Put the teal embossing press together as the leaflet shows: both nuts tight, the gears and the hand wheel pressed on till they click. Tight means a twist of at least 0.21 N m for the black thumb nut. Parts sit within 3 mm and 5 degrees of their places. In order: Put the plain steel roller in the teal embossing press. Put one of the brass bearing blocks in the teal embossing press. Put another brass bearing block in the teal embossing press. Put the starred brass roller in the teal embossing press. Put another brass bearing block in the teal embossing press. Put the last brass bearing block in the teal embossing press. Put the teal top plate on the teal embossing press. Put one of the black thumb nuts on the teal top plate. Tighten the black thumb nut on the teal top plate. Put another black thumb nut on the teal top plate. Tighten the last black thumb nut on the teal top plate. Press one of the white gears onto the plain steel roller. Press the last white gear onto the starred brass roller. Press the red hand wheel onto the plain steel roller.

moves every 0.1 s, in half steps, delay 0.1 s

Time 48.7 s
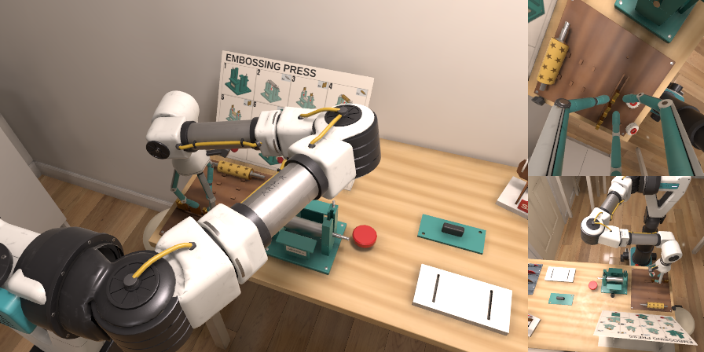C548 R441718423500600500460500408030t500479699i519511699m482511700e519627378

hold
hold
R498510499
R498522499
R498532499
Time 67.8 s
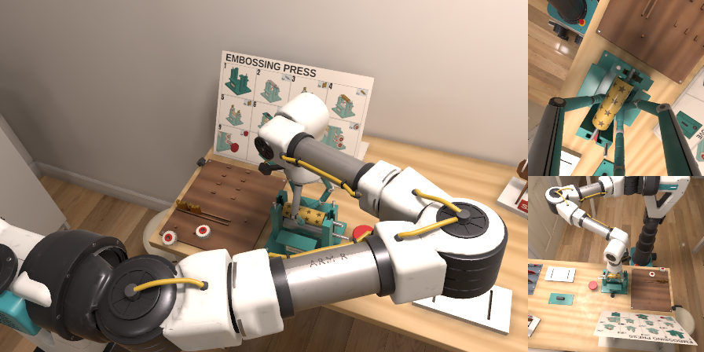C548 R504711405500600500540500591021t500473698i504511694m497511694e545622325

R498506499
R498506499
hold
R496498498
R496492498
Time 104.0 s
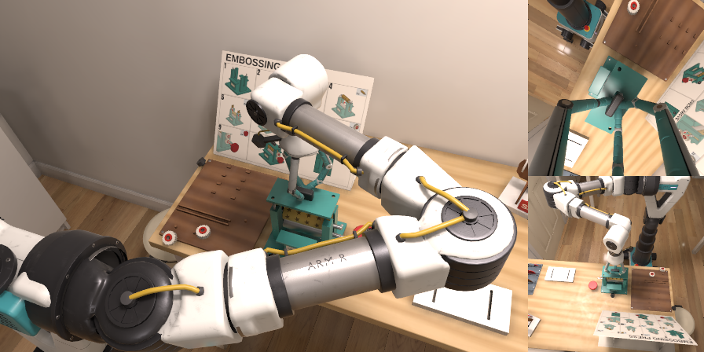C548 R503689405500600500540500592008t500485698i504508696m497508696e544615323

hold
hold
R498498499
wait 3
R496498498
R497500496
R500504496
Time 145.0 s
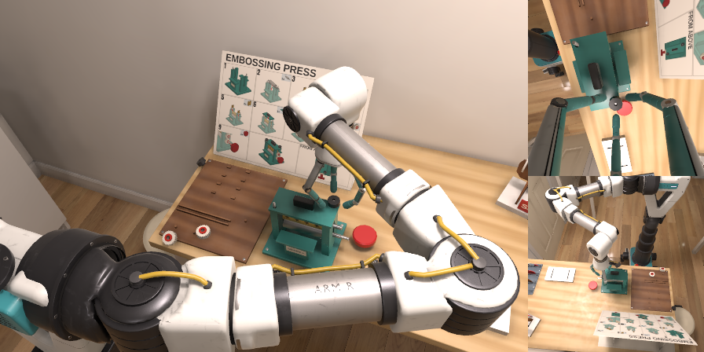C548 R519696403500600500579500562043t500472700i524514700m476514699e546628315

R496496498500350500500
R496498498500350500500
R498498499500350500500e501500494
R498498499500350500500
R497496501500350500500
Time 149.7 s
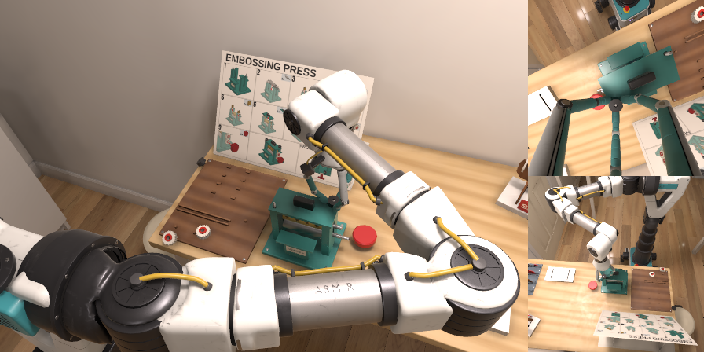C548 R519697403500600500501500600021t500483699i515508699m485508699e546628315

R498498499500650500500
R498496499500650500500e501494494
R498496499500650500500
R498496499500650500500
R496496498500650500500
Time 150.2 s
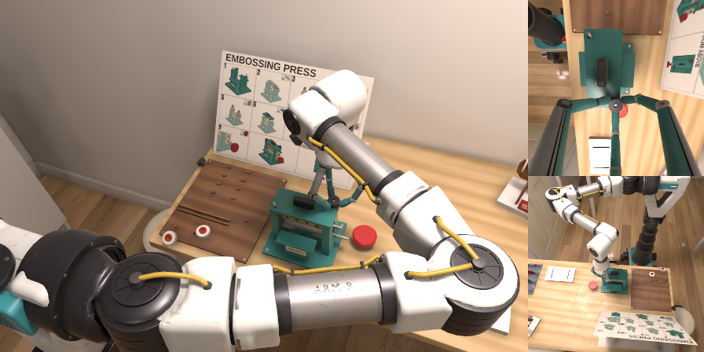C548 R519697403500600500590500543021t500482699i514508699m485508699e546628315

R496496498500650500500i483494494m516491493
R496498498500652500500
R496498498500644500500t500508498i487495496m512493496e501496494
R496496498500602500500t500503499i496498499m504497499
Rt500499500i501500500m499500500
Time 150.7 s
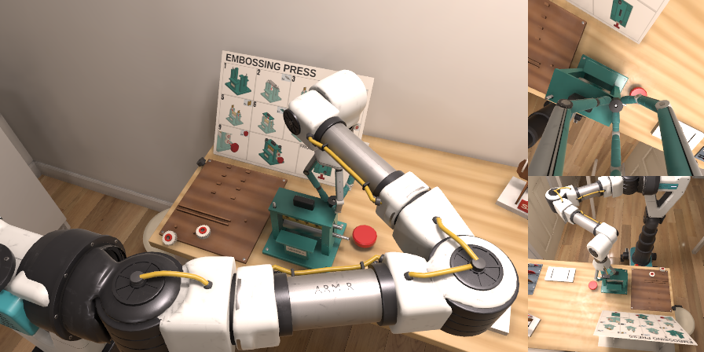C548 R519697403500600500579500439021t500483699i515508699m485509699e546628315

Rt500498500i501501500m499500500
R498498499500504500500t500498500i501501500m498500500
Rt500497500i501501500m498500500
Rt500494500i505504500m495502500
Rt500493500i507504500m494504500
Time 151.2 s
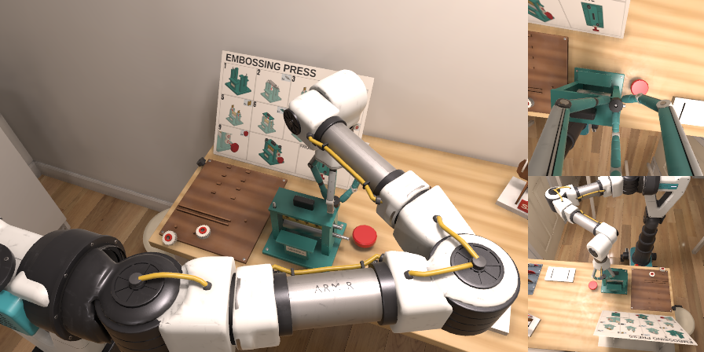C548 R519697403500600500570500429028t500479699i517510700m482510699e546628315

R496496498
Rt500497501i503502500
hold
R496492498
R498486499500492500500
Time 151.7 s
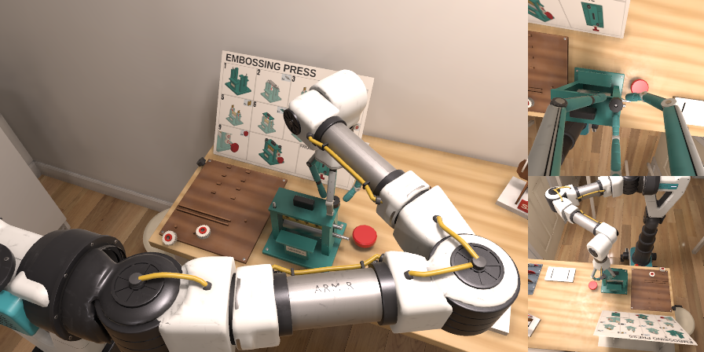C548 R519697403500600500570500429042t500472700i524514700m476513699e546628315

R498486499500450500500
R498490499500402500500
R496496498500368500500
R496496498501354498500
R496496498501352498500e501498494
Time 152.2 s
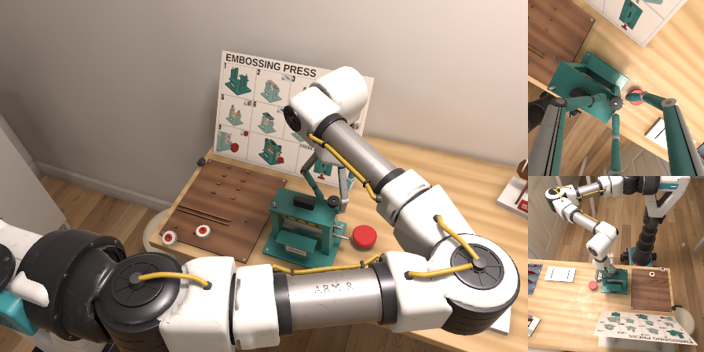C548 R519696403500600500599500488042t500472700i524514700m476513699e546628315

R496496498500350500500
R498498499500350500500
R497498501500350500500
R498498499500350500500
R496496498500350500500e501498494
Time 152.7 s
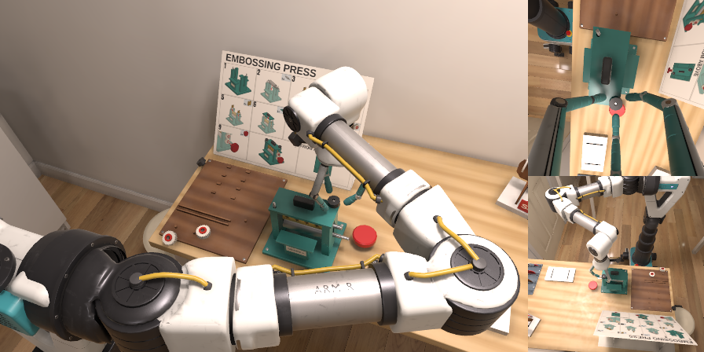C548 R519695403500600500554500584042t500472700i524514700m476513699e546628315

R496498498500350500500
R496498498500350500500
R498498499500350500500
R497498501500348500500e501500494
R497498501500348500500
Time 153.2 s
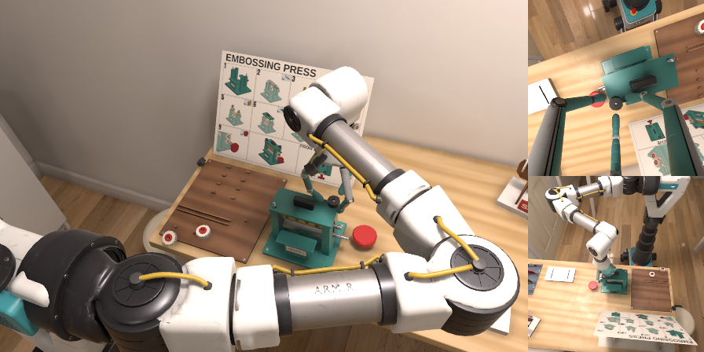C548 R519695403500600500448500585042t500472700i523514699m476513699e546628315

R496498498501350498500
R496498498501350498500
R496496498501350498500t500503500i498498500m502499500e502496492
R496496498500350500500t500504499i496498499m503498499
R496496498500350500500t500508498i490494498m509495498
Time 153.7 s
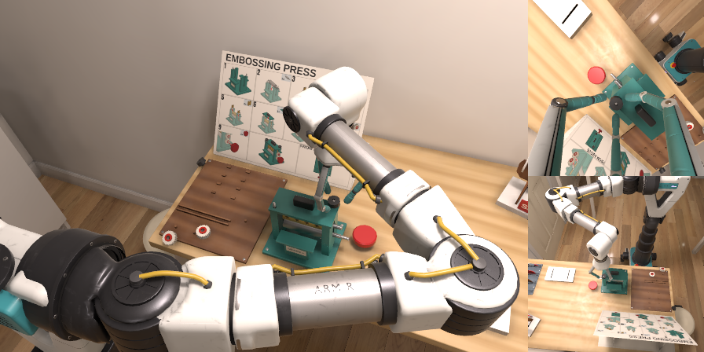C548 R519696403500600500401500490038t500474700i522513699m478512699e546628315

R498496499500350500500t500501500i499500500m501500500
R498498499500350500500t500505499i495497499m505497499
R498498499500350500500t500498501i504502501m497502501e501500494
R496500498500350500500m498501501
R496504498501348498500
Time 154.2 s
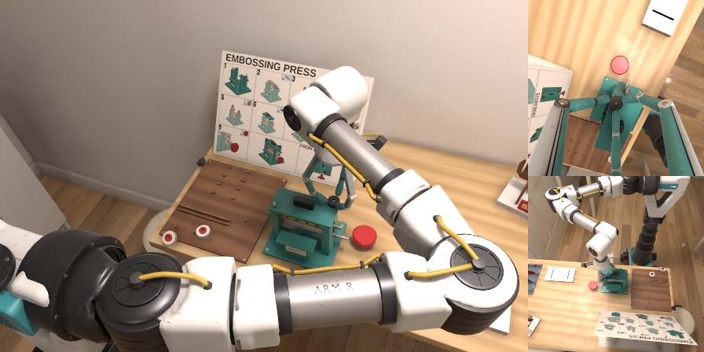C548 R519696403500600500466500406032t500477699i520511699m481511699e546628316

R496510498502356501500
R498510499502398501500
hold
hold
R496498498
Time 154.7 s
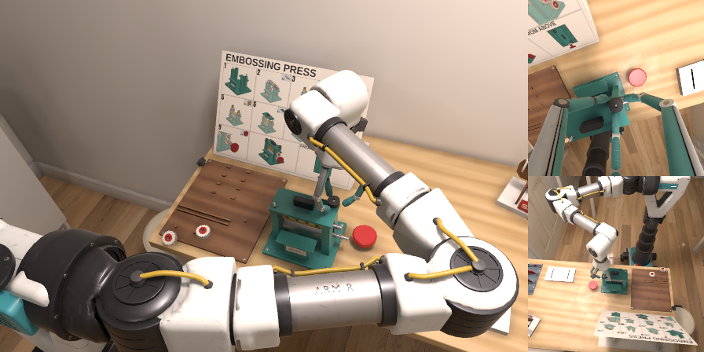C548 R519697403499600500531500405034t500477699i521512699m480512699e546629315

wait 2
Rt500505500i496498500m504498500
hold
Rt500505500m504498500
Rt500504500i496498500m504498500
Rt500501500
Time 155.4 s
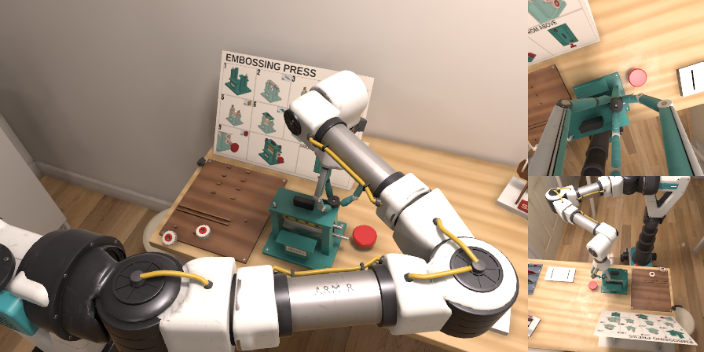C548 R519697403499600500531500405024t500482700i516509700m484509700e546629315

Rt500507497i492495497m509495497
Rt500519493i478487491m523487490
Rt500527489i469482485m532481484
R498496499499524497500t500524491i470483486m531483486e500494500
R498496499499570497500i471483486m530483486
R498496499500612500500t500526489i467481483m533481483
R499496497500634500500t500529488i463478481m537479481
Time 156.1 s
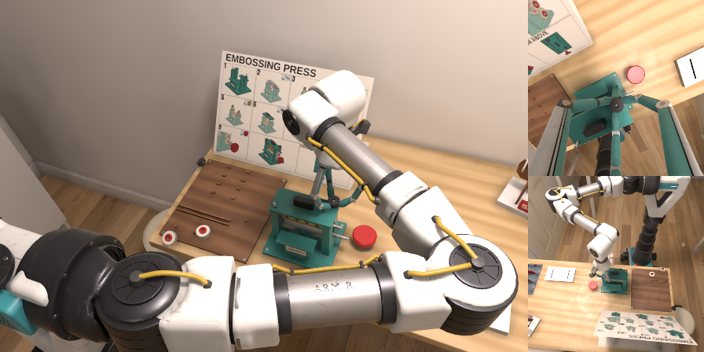C548 R519698403500600500499500400020t500484698i515509699m486508699e546629316

R499496497500642500500t500522492i471483486m529484487e501498494
R497496496500644500500t500525491i468481484m532482484
R497496496500644500500t500528489i464479481m536480481
R497496496500644500500t500531487i460476478m540478478
R496496498500644500500t500533486i458476476m542477477
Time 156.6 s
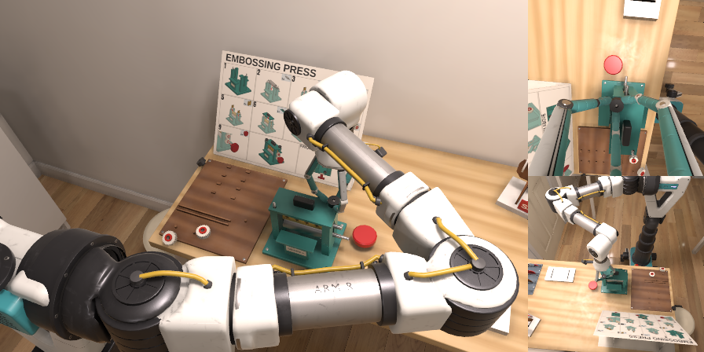C548 R519698403500600500412500452019t500485698i515509699m486508699e546629315

R496496498500644500500e500496496
R495496497500642500500t500532486
R495496497500642500500
R495496497500630500500m541478477
R495496497500608500500
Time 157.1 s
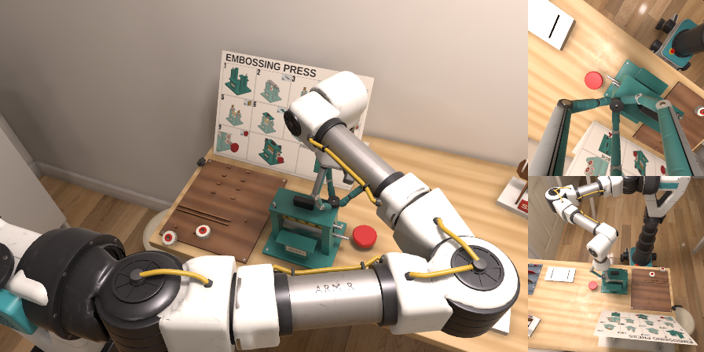C548 R520698403500600500415500552019t500485698i515508699m486508698e546629315

R496496500500588500500
R496496500500578500500
R496496500500574500500e501492498
R494496499500574500500i457476475m542477476
R494494499500572500500
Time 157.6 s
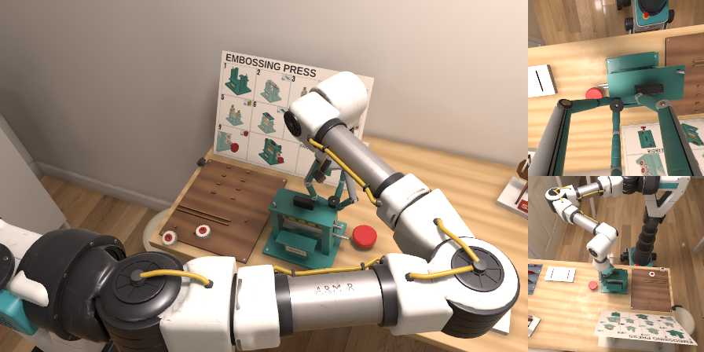C548 R520698403500600500460500592019t500485698i516508699m487509698e546628315

R494496499500572500500
R494496499500572500500t500533486i455477474m541476476
R493496501500574500500
R493496501500574500500i454479475m539474477
R493496501500574500500
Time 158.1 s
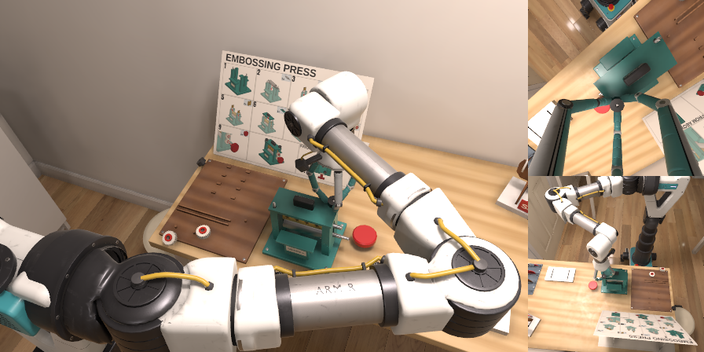C548 R520698403500600500514500599019t500485698i518506699m489510698e546629315

R493494501500572500500i453481475m537473477
R492494503500572500500t500532486i452482475m535472478
R494494504500564500500i452484475m534470478
R496494503500550500500t501528489i456489479m531469480
R497494501503536499500t501529488i455492479m531466479
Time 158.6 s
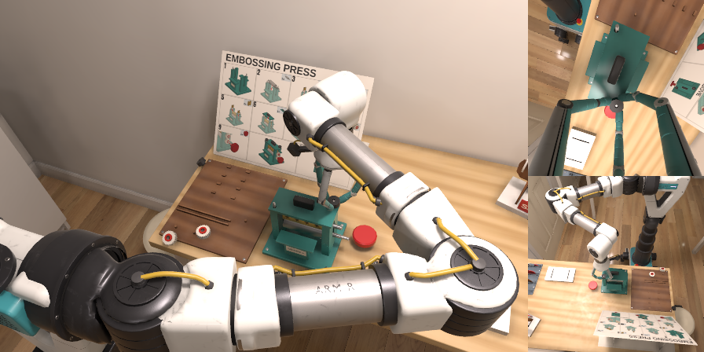C548 R519698403500600499559501581019t500485698i516501698m491514698e546629316

R497494501503528499500t501531487i452493477m531463477
R497494501502524501500t501530488i452495478m529462478
R499494502500524500500t501529488i452497478m528460478
R499494502500524500500t501529488i453498478m527459478
R499494502501526498500t501529488i453500479m526458478e501496494
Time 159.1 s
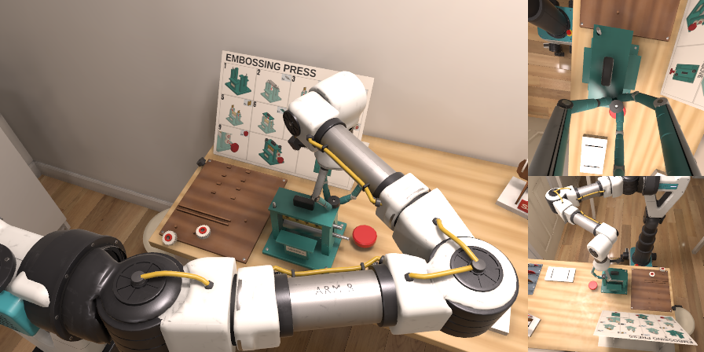C548 R519698403500600500573500568019t500485698i516501698m491514698e546629316

R500494500501526498500
R500494500500526500500t501529489i452502479m525456478
R500494500500526500500t501529488i451502479m525455477
R498498499500496500500t501529488i451504479m525454477
Rt501529488m524453476
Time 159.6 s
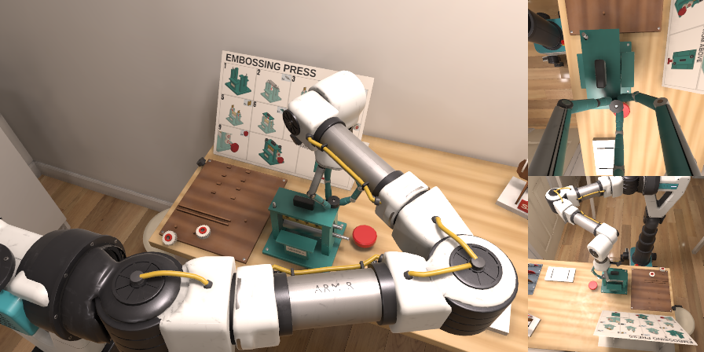C548 R519698403500600499582500557019t500485698i516501698m491514698e546629316

Rt502529488i451505478m524452476
Rt502529488i451505479
Rt502529488
Rt501521493i465497486m524469484
Rt500506498i490500497m506491497
Rt500499500i501500500m500501500
Rt500499500i501501500m498500500
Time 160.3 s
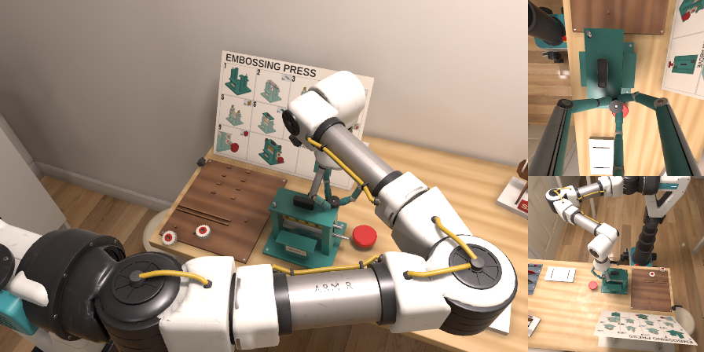C548 R519698403500600499579500562021t500484698i517501698m489514698e546629316

Rt500499500i500502500m497500500
Rt500498500i500502500m497500500
Rt500493500i505507500m493502500
Rt500490501i507511501m491501501
Rt500493501i506511501m492500501
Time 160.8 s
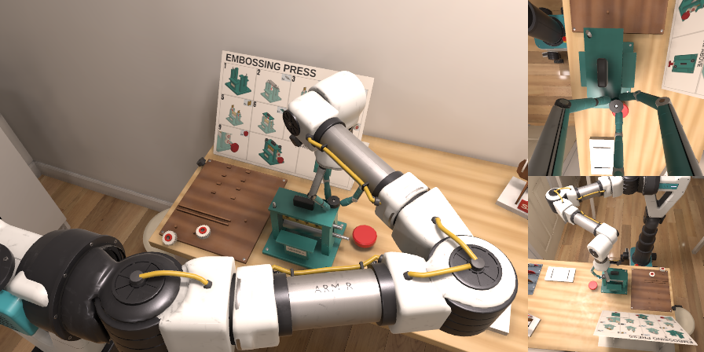C548 R519698403500600499579500561032t500478698i521506698m483516698e546629316

Ri502506501m495499501
Rt500499500m497499500
R496496498m498499500
hold
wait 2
R496478498
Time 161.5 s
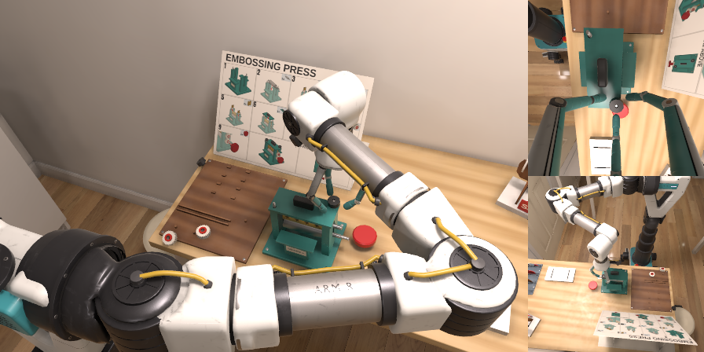C548 R519698403500600499579500561043t500472699i525514699m476514699e546629315

R495458502501496498500t500501500i498499500m502499500
R481434511498482495500t500505499i492496498m508495498
R464426525494462488500t500501500i499499500m501499500
R437440550491444487500t500506499i492495498m508495498
R412462569488434483500t500498501i503502501m497502501e476486630
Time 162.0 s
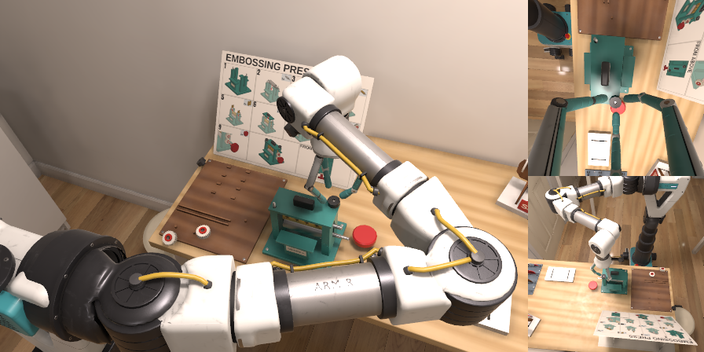C548 R516688405504600498570498571035t500475699i520512698m480512699e545626324

R396488584484430483500t500498501i503502501m497502501e461486652
R390506587482428482500e449472653
R388520586481428484500e436454649
R389530585480428486500e423446643
R392536584477428487500e409456641
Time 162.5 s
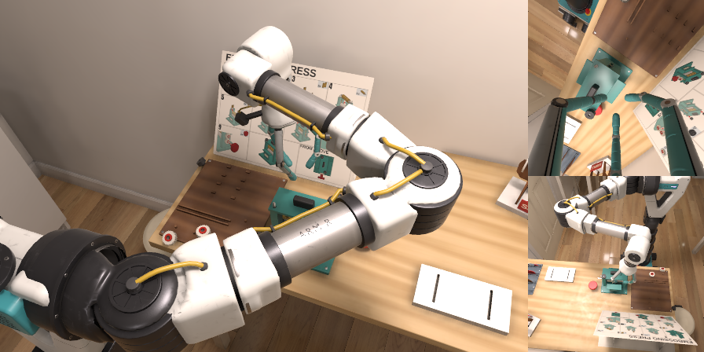C548 R495687423518598491524504597039t500474699i523513699m478513699e533619358

R393540585476430486500e399470634
R393542585475430488500e385474629
R394546583472430489500e374492622
R396546584469432490500e365510613
R394548583467432491500e351512604
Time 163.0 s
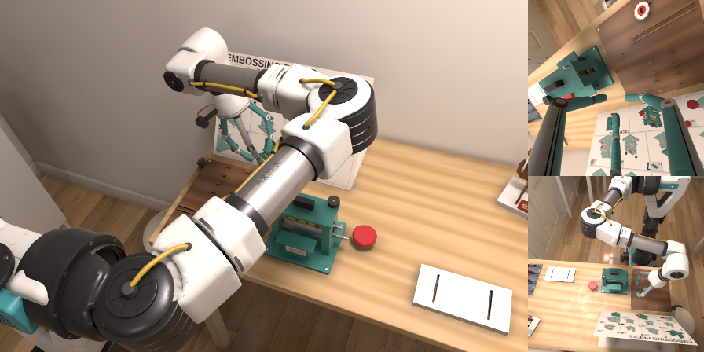C548 R474696442533593485474525593039t500474699i523513699m477513699e507615387

R395552581466432493500e341514593
R398554580464434492500e332528580
R401556579463436494500
R405560574462438495500
R419562563464446496500
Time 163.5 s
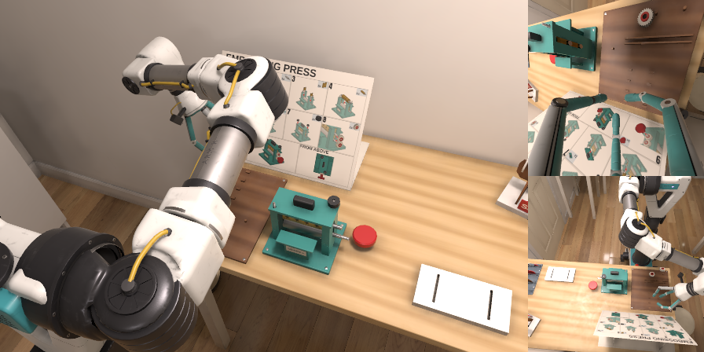C548 R454708459547586479437549560039t500474699i523513699m477513699e470623405

R437562548469454496500
R460554528479468497500
R481544511
R495528502
hold
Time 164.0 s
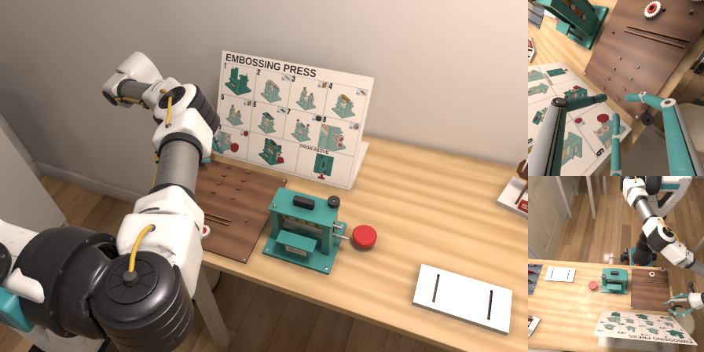C548 R444720468554581477426559532039t500474699i523513699m477513699e449636407

hold
hold
hold
hold
hold
R502498496
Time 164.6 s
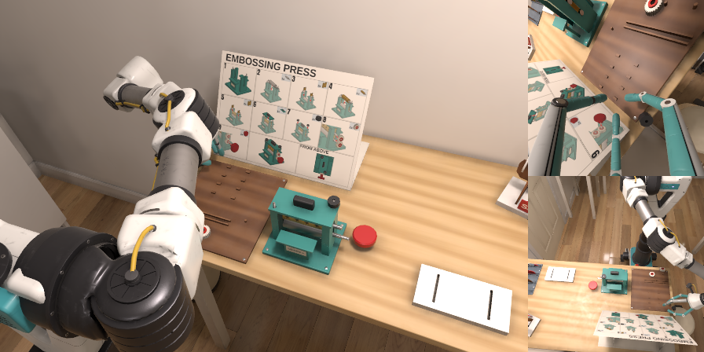C548 R444721468554581477426559532039t500474699i523513699m477513699e449636407

hold
hold
hold
hold
B500504500
B501517500
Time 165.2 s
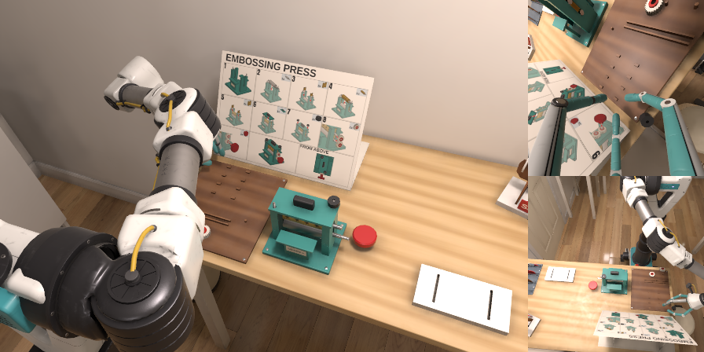C548 R444721468554581477426559532039t500474699i523513699m477513699e449636407

B501533500
B502544500
B502546501
B502537501
B501521500
